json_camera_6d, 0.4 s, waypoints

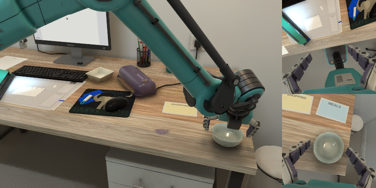R 280 120 763, 14 54 83, 96 13 -25, 116. L -471 -168 838, 0 87 49, 96 13 -25, 116. Camera 520, -1 -87 -49
{"right": {"position": [0.280, 0.120, 0.763], "rotation": [0.246, -0.833, 0.495, 0.959, 0.134, -0.251], "gripper": 0.116}, "left": {"position": [-0.471, -0.168, 0.838], "rotation": [0.279, -0.467, 0.839, 0.960, 0.133, -0.245], "gripper": 0.116}}

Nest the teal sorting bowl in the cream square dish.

{"right": {"position": [0.280, 0.120, 0.763], "rotation": [0.247, -0.830, 0.500, 0.959, 0.134, -0.251], "gripper": 0.061}, "left": {"position": [-0.471, -0.168, 0.838], "rotation": [0.279, -0.468, 0.839, 0.960, 0.132, -0.246], "gripper": 0.116}}
